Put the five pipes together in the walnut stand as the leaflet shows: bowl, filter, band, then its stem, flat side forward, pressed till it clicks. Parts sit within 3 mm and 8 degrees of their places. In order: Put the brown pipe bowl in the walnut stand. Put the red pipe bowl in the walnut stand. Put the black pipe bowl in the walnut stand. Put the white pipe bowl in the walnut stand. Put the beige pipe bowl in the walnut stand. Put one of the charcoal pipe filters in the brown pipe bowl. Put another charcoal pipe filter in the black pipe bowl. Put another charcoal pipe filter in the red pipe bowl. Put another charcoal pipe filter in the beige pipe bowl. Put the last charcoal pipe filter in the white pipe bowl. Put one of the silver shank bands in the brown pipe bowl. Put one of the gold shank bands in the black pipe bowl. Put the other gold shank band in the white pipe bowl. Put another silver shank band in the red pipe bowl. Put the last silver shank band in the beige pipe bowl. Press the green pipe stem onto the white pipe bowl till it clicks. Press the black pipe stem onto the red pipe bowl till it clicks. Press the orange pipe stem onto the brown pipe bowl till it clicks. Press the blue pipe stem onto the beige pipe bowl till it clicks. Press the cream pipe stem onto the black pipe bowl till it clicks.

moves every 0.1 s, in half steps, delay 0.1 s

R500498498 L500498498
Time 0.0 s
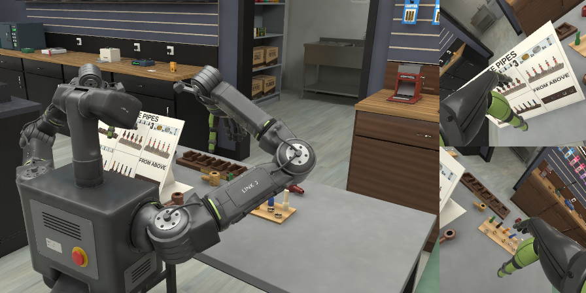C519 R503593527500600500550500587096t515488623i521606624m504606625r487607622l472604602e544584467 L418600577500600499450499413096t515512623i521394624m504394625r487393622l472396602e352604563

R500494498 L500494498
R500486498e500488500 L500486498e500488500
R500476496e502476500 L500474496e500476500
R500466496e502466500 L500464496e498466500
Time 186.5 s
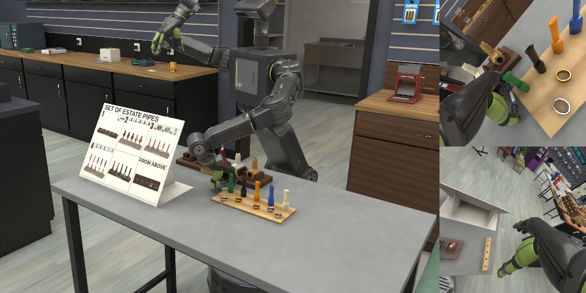C519 R448546677500600500417500444096t515488623i521606624m504606625r487607622l472604602e438536749 L505658582498600500420498441019t517477606i517428607m507457574r490460566l479461559e550581583

Lt500498499r500500497
Lt500497499i500504499m500500497r500500497l501500497
Lm500500497r500500497l501499498
Lm500500497r500500497l501499498
Lt500497500m500500497r500500497l500500498
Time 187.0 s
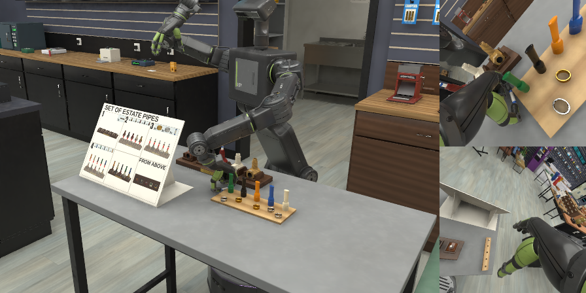C519 R448546677500600500417500444096t515488623i521606624m504606625r487607622l472604602e438536749 L505658582498600500420498441018t517477606i517429607m507457570r490460562l479460556e550581583

L500496504500498500500m500500497l500500498
L494494506500490500500m500500497r500499498l500500498
L488492510500478500500t500496499i500504500m500499498l500499498
L484494514500470500500
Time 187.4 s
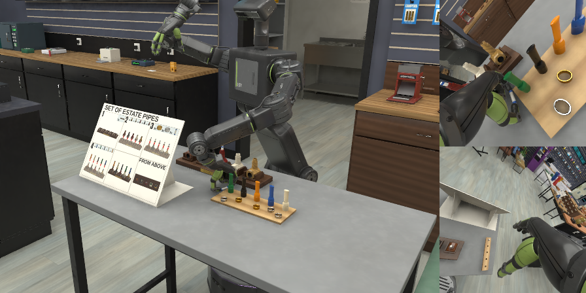C519 R448546677500600500417500444096t515488623i521606624m504606625r487607622l472604602e438536749 L504658582498600500422498438018t516477606i517429607m507457566r490460559l479460554e549582583

L480496516500466500500m500499499r500499499
L480498516500464500500
L480498516500464500500
L480498514500464500500
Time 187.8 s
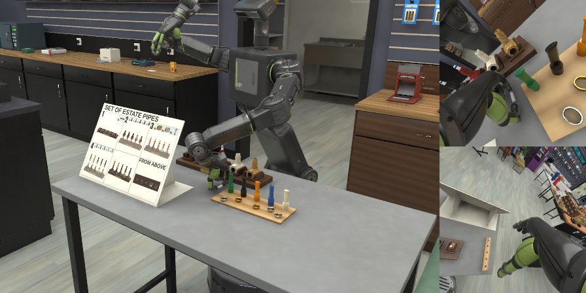C519 R448546677500600500417500444096t515488623i521606624m504606625r487607622l472604602e438536749 L500658585499600500439499421019t516477606i517430608m507456565r490459558l478459552e549583583

L480498516500464500500
L482498514500468500500
L484498512500472502500
L490500510500478502500
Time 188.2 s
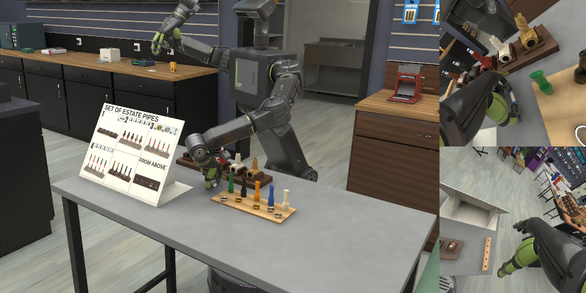C519 R448546677500600500417500444096t515488623i521606624m504606625r487607622l472604602e438536749 L495658587499600500462499408019t516477606i517430608m507455564r490459558l478459552e549584584

L494502508500486500500
hold
hold
hold
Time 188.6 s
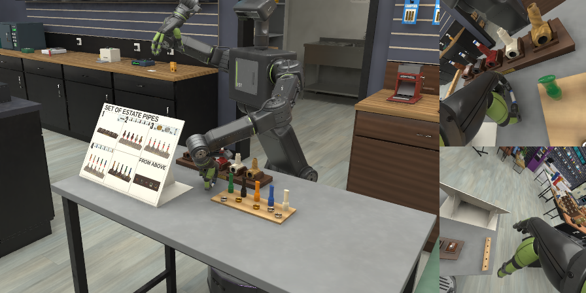C519 R448546677500600500417500444096t515488623i521606624m504606625r487607622l472604602e438536749 L493658589499600500473499404019t516476606i517430608m507455564r490459558l478459552e550585584

hold
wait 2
Lt500498499i500502499
Lt501500500i500501500
Lt500502500i500498500
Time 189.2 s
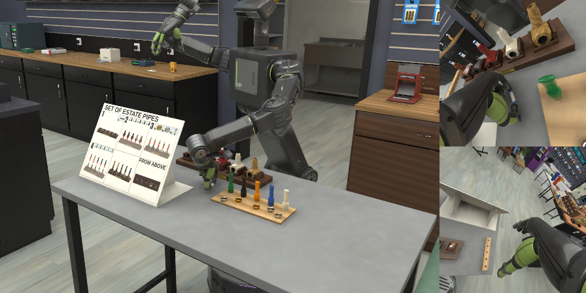C519 R448546677500600500417500444096t515488623i521606624m504606625r487607622l472604602e438536749 L493658589499600500473499404019t516477606i517429608m507455564r490459558l478459552e550585584

Lt499505500i499496500
Lt498506501i499494500m500501502r500500502l500500502
Lt499505500m500501505r500500503
Lt500502500m500500506r500500504l500502505
